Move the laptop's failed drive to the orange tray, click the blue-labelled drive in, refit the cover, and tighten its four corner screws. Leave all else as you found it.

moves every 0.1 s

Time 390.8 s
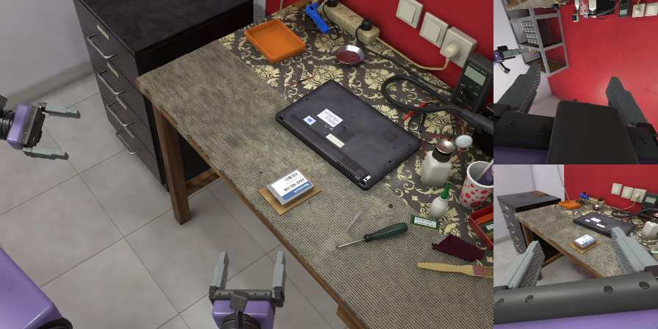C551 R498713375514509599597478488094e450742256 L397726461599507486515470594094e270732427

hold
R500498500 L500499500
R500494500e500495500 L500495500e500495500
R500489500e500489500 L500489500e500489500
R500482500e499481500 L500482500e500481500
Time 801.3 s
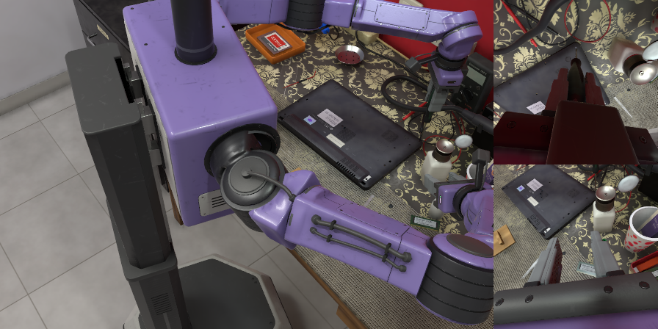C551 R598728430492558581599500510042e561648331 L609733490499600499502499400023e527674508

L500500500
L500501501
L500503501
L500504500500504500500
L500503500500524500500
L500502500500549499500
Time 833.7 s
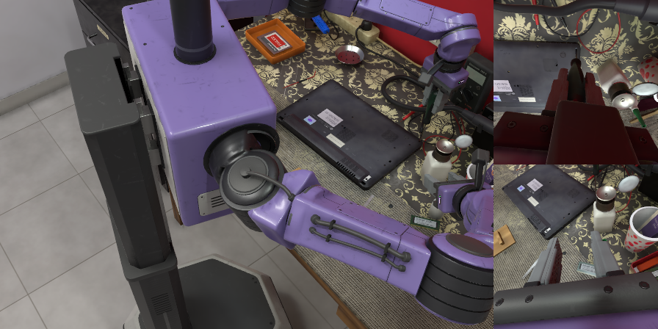C551 R598728430492558581599500510042e561648331 L609734490500600499550500414023e529664508

hold
hold
hold
hold
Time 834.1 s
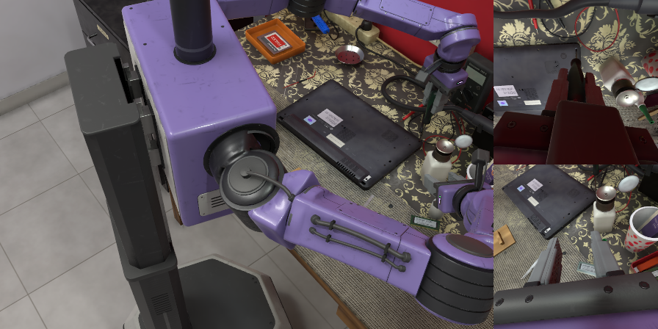C551 R598728430492558581599500510042e561648331 L609734490500600500546500411023e529664508

L500499500e499503502
L500494500500496500500
L500486500500477500500
L498479499500454500500
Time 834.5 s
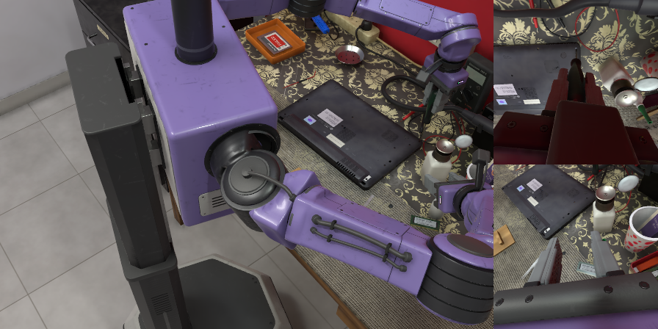C551 R598728430492558581599500510042e561648331 L609734490499600500547500412023e528664509

L494476496500437500500
L488478492500428501500
L484484488500425501500
L480490485500424501500
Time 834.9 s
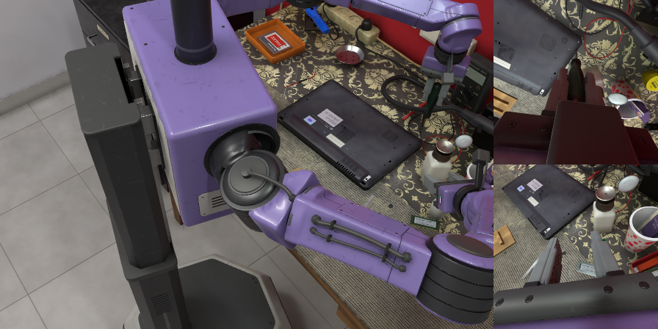C551 R598728430492558581599500510042e561648331 L607727488500600500594500466023e527661513

L478496483500423500500
L477498481500423500500e491507519
L477499481500423500500e492511516
L477499481500423501500
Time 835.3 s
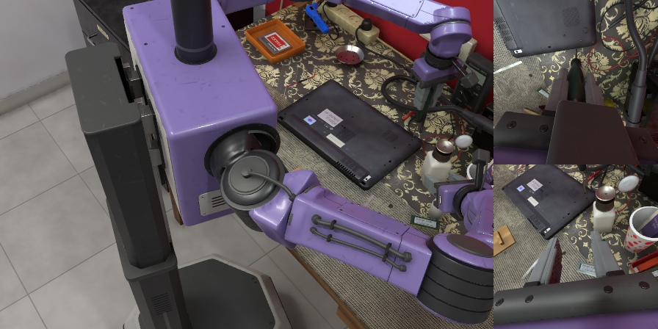C551 R598728430491558581599500510042e561648331 L601726483500600499593500536023e525662519

L478499481500423501500
L478500481500423501500
L479500481501423501500
L479500481501423501500
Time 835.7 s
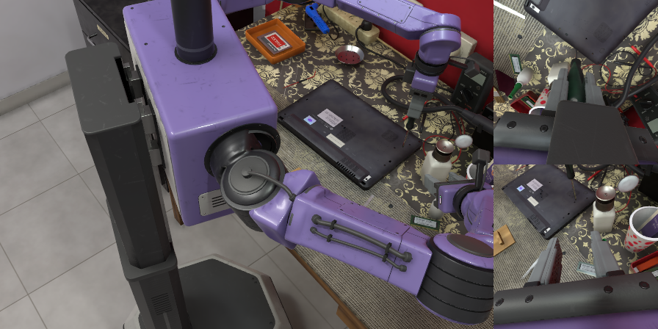C551 R598728430491558581599500510042e561648331 L593726477499600499528501596023e523666522

L479500481501423500500
L479500482500423500500e495521503
L480500482500423500500
L480500483500423501500
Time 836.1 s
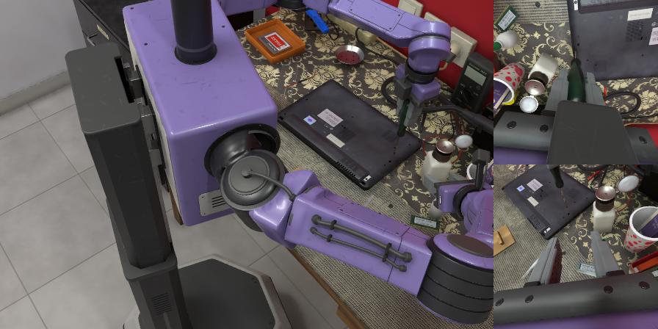C551 R598728430491558581599500510042e561648331 L587726471500600499449500586023e521671523

L479500483500423501500
L479500483500423501500
L479500483500424501500
L479500483500424501500
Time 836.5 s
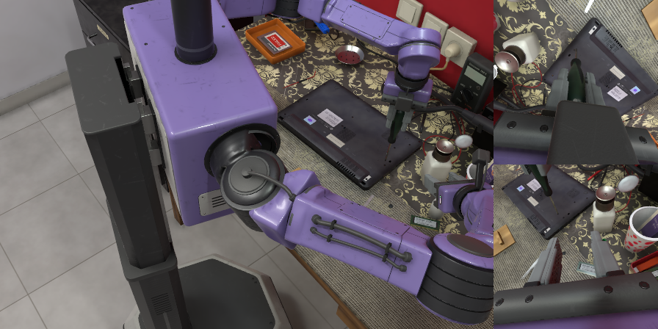C551 R598728430491558581599500510042e561648331 L581726466500600499405500532023e519678523

L479500484500424501500
L479500484500423501500
L480503485501423501500e492529490
L481505487501427501500
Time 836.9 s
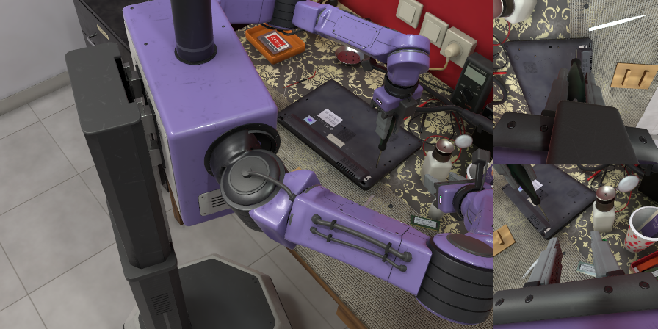C551 R598728430491558581599500510042e561648331 L574726461500600499417499444023e518685521

L486505491501446500500
L492503495500468500500
hold
hold
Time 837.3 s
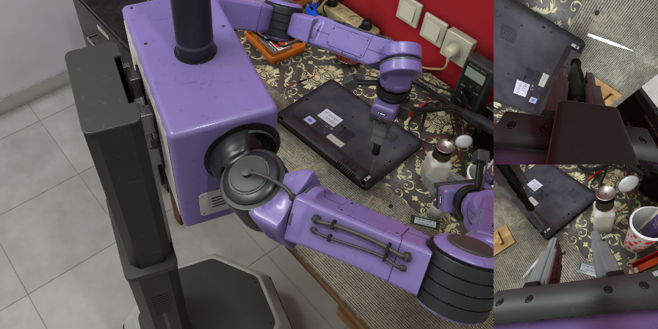C551 R598728430492558581599500510042e561648331 L571727458500600500451499413023e516691519

hold
hold
L498506500
L497513501
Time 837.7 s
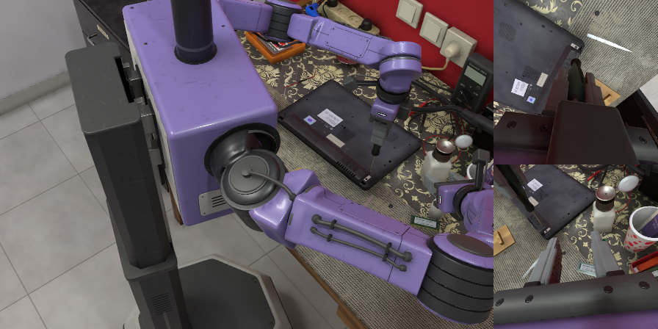C551 R598728430492558581599500510042e561648331 L571728458500600499452499412023e516691519

L497516501
L498514501
L499510501
L500507500
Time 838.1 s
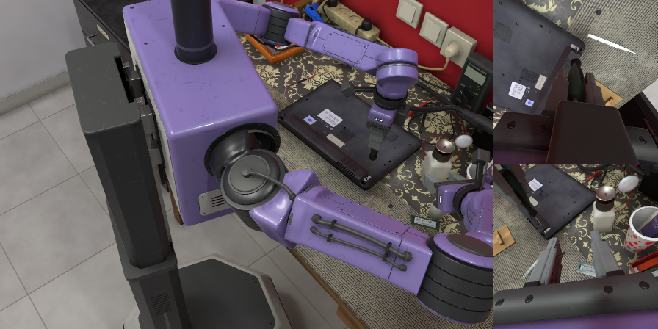C551 R598728430492558581599500510042e561648331 L570732459500600499452499412023e514694519

L500506500
L500505500
hold
hold
hold
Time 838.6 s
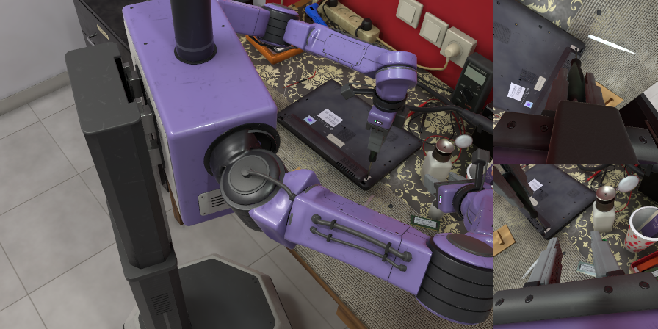C551 R598728430492558581599500510042e561648331 L570733458500600499452499412023e514695519

hold
L500501500500504500500
L500501500500524500500
L500502500500549500500
L500502500500569500500
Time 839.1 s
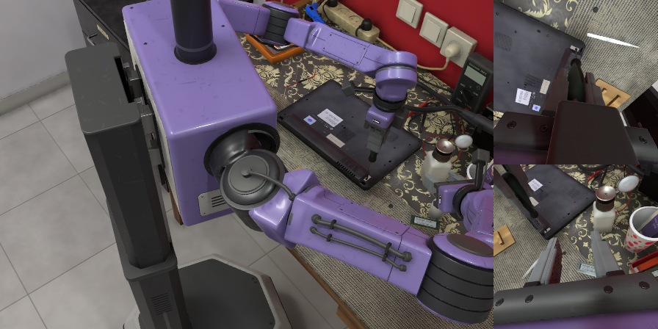C551 R598728430492558581599500510042e561648331 L570733458500600499436499423023e514693520

L500502500500579499500
L500502500500582499500
L500502500500584499500
L500502500500584499500
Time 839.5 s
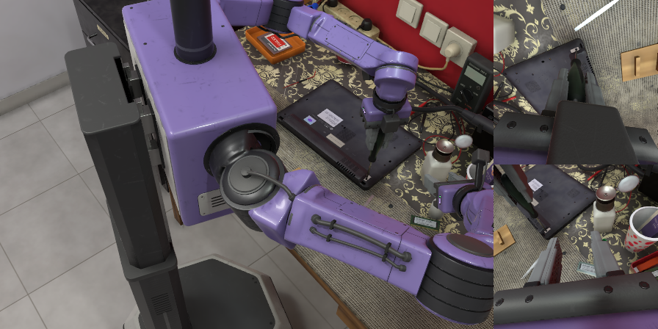C551 R598728430492558581599500510042e561648331 L570733458500600499400500497023e516686523

L500502500501584499500
L500502501500584499500e506478505
L500502501500585499500
L500502501500585499500
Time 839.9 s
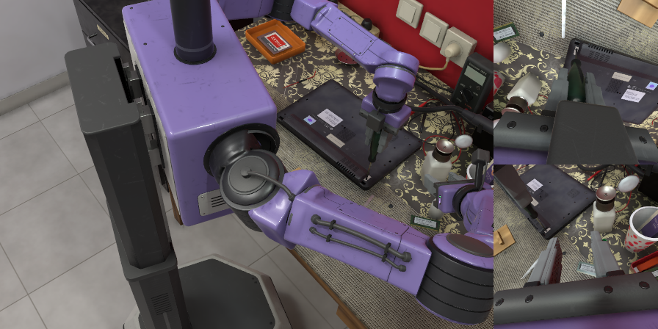C551 R598728430492558581599500510042e561648331 L570733458499600499435500576023e518679525

L500502501500585499500
L500502501500584499500
L501502501500584499500e504481501
L501502500500584499500
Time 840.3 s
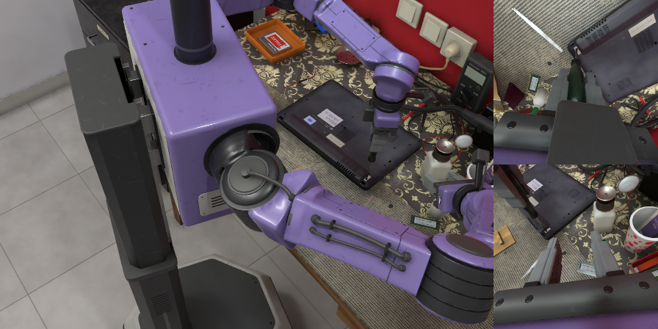C551 R598728430492558581599500510042e561648331 L570733458499600499519501598023e520671526

L501502500500585499500
L501502500500585499500
L500502501500585499500
L500502501499585499500e501484501
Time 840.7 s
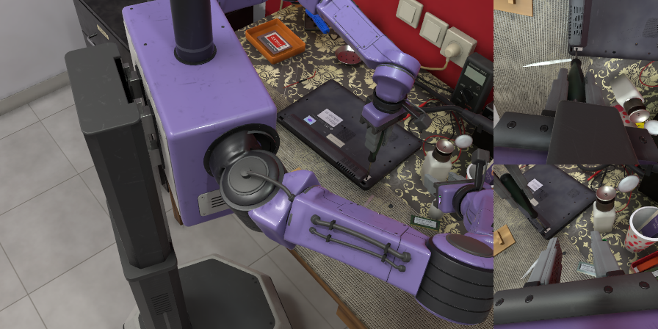C551 R598728430492558581599500510042e561648331 L570733458499600500589501547023e521665525

L501502501499585499500
L501502501500585499500
L501502500500585499500
L501502500500584499500
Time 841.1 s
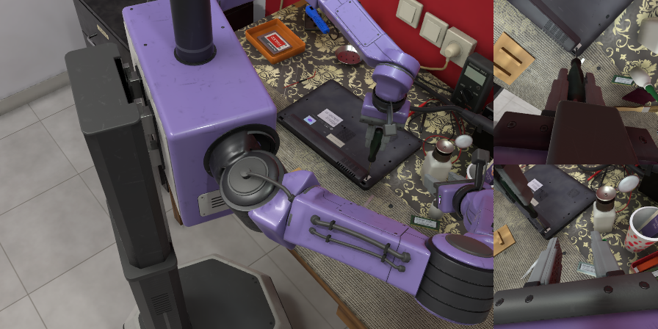C551 R598728430492558581599500510042e560648331 L570733459499600499595501470023e522660525

L501502500500584499500
L501502500500584499500e502487496
L501502500500581499500
L501502500500560499500
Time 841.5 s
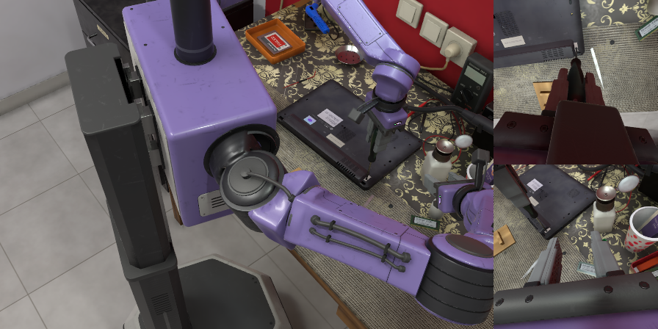C551 R598728430492558581599500510042e560648331 L570733459499600500537500407023e522655524

L501502500500536499500
hold
hold
hold
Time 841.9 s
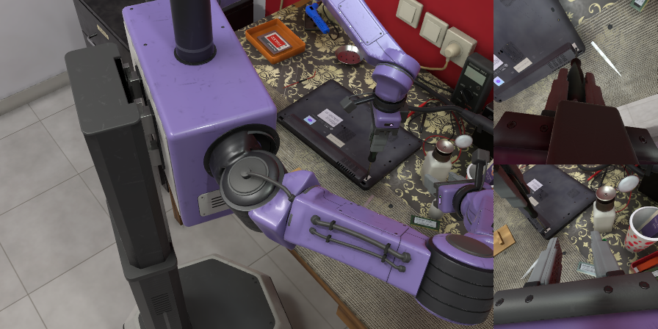C551 R598728430492558581599500510042e561648331 L570733459499600500496500400023e522654523

hold
L501499500
L501497500500496500500
L501496500500475500500
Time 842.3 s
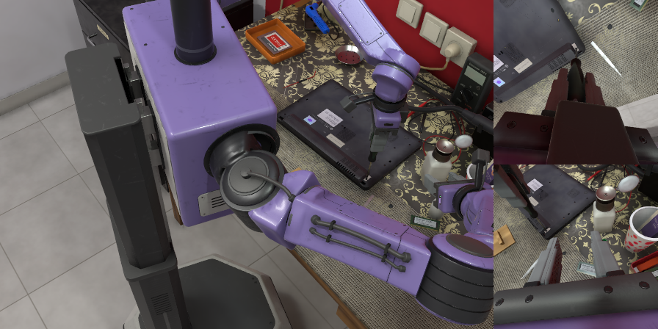C551 R598728430492558581599500510042e560648331 L570733459500600500495500400023e522654523

L500496500500451500500
L499498500500431500500e498513505
L499499500500421500500
L499500500500418500500
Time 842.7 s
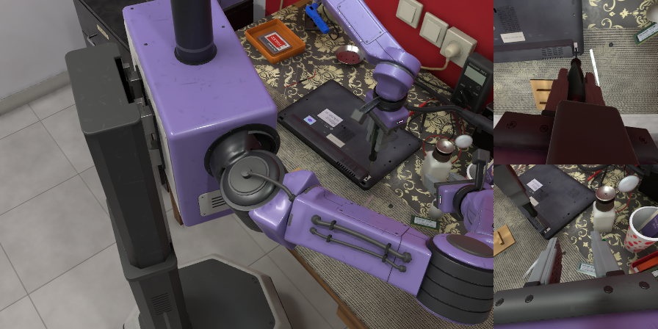C551 R598728430492558581599500510042e561648331 L570732459500600500553500415023e522656524

L500500500500416500500
L500500500500416500500
L500500500500416500500
L499500500500416500500e497520503
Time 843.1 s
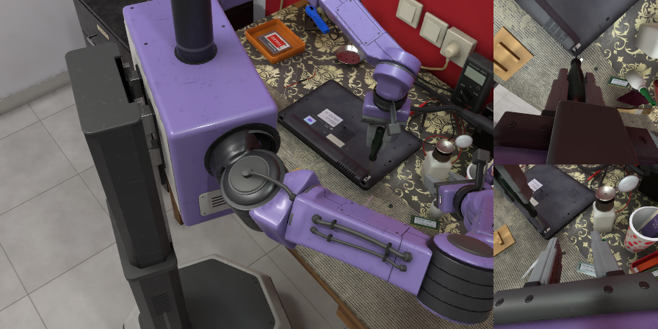C551 R598728430492558581599500510042e561648331 L570733458499600500599501487023e521661525

L499500500500416500500
L499500500500416500500
L500500500500416500500
L500500499500416500500
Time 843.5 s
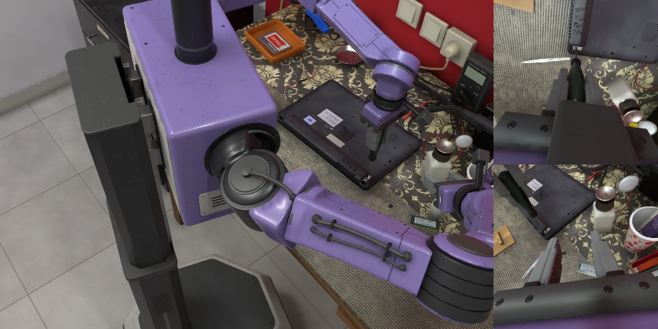C551 R598728430492558581599500510042e561648331 L570733459500600499579501561023e520667526

L500500499500416500500
L500500500500415500500e497522498
L500500500500415501500
L500500500500416501500
